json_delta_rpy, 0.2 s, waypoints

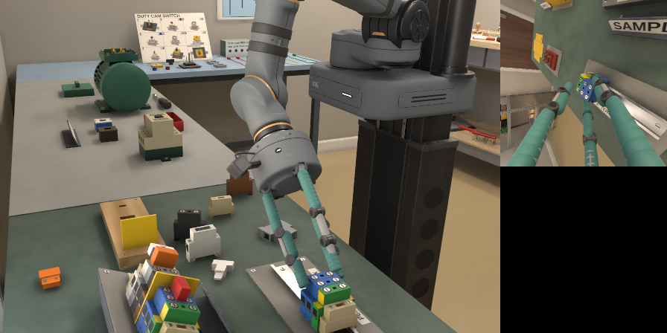R 430 476 73, 1 76 -65, 87 -33 -37, 47. Base. Camera 756 975 437, -37 -86 -35, -92 40 1

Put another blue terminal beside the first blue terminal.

{"arm": {"position": {"x": 0.0, "y": 0.1, "z": -14.9}, "rotation": {"roll": -1.0, "pitch": 0.0, "yaw": 0.2}, "grip": 0.26}, "base": {"forward": 0.0, "left": 0.5, "turn_left": 0.0}}
